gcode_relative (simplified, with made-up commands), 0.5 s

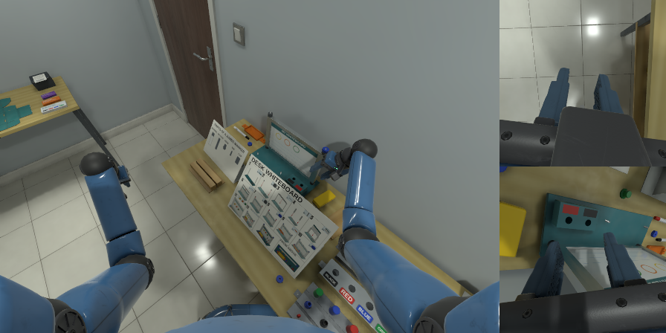R 638 -287 206, 24 41 -88, 33 81 47, 48. L 554 488 240, 30 24 -92, 47 -88 -7, 32. Base. Head 0 52. Camera 106 0 918, 62 0 -78, 0 -100 0

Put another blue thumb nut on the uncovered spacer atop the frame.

T1 G91 G1 X-29.1 Y-20.0 Z-36.2 A-3.9 B-9.4 C18.2 S48.3
